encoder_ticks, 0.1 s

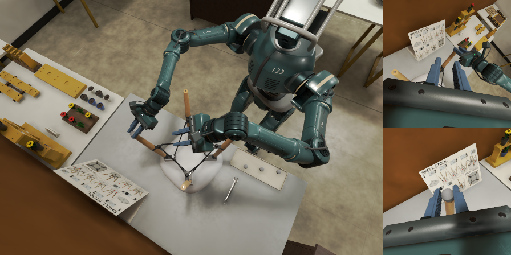R joints 100 22 -98 66 -124 50 56, 747 -126 1188, 84 5 -55, 6 -100 1, 24. L joints 107 31 -71 74 -89 65 24, 629 84 1374, 63 -53 -57, -50 -84 24, 25. Torso joints 475. Base. Camera 702 325 2003, -19 -36 -91, -81 59 -6
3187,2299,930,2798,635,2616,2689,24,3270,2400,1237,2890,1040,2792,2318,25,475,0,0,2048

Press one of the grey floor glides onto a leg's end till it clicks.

3183,2299,929,2799,629,2613,2693,0,3270,2400,1237,2889,1041,2792,2318,25,475,0,0,2048
